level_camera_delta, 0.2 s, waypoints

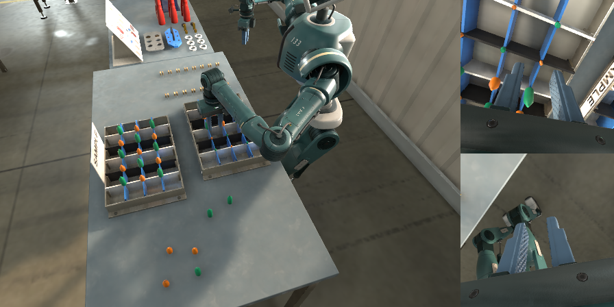R 76 727 1377, 0 100 0, 34 0 94, 24. L -59 751 776, 0 100 0, -91 0 -40, 32. Base. Camera 898, 0 76 65, 100 0 0

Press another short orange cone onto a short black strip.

R500500500 L528500455500499500500 B500500500
